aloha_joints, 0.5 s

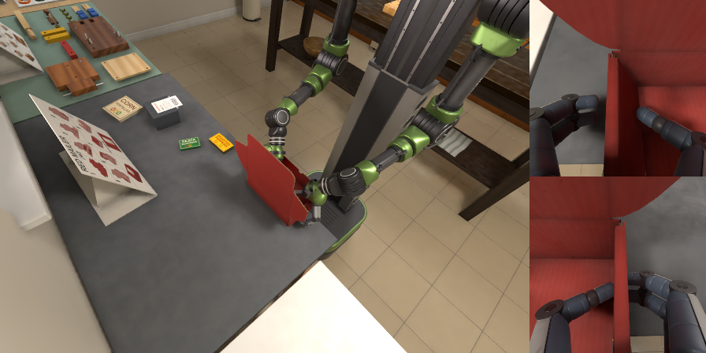R joints -8 -12 91 45 -49 57, 506 -118 19, 65 -4 -76, 6 -99 10, 4, tips 0 -10 128, 12 12 131, -12 10 130. L joints -7 -11 91 48 -52 55, 513 114 24, 65 0 -76, -8 -99 -7, 45, tips 0 32 130, 12 -31 130, -12 -31 130. Torso joints 770. Base. Camera 943 341 864, -44 -41 -80, -76 65 8
[-0.126, -0.190, 1.582, 0.832, -0.899, 0.955, 0.36, 0.000, 0.032, 0.130, 0.012, -0.031, 0.130, -0.012, -0.031, 0.130, -0.142, -0.208, 1.589, 0.791, -0.862, 0.989, 0.03, 0.000, -0.010, 0.128, 0.012, 0.012, 0.131, -0.012, 0.010, 0.130, 0.770, 0.000, 0.000, 0.000]

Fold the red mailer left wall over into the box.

[-0.130, -0.202, 1.601, 0.800, -0.904, 0.937, 0.31, 0.000, 0.029, 0.129, 0.012, -0.028, 0.130, -0.012, -0.028, 0.130, -0.139, -0.212, 1.570, 0.819, -0.834, 0.944, 0.00, 0.000, 0.001, 0.120, 0.012, 0.002, 0.127, -0.012, 0.002, 0.125, 0.770, 0.000, 0.000, 0.000]
